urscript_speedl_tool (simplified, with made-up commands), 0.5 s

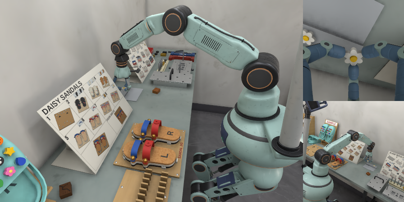R -170 535 963, -2 100 1, -36 0 -93, 28, tips 0 -23 132, 20 11 132, -19 11 132. Base. Camera 587, -1 54 84, 100 1 0

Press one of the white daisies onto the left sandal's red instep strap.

speedl(in_tool([0.184, 0.095, -0.122, 0.00, 0.01, 0.84]), a=5)
rq_move(231)
set_thumb([0.000, 0.000, 0.000])
set_index([0.000, 0.000, 0.000])
set_middle([0.000, 0.000, 0.000])
set_base([0.000, 0.000, 0.000])
